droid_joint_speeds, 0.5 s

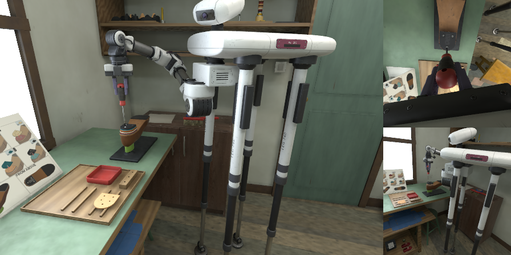R joints 89 113 -59 116 -55 105 139, 565 -136 332, 0 0 -100, -98 19 0, 31. Torso joints 657. Base. Camera 567 874 521, -30 -89 -35, -95 31 2

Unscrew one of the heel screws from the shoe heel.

[-0.08, -0.16, 0.04, 0.02, -0.07, 0.12, -1.22, 0.80, 0.000, 0.000, 0.000, 0.000]
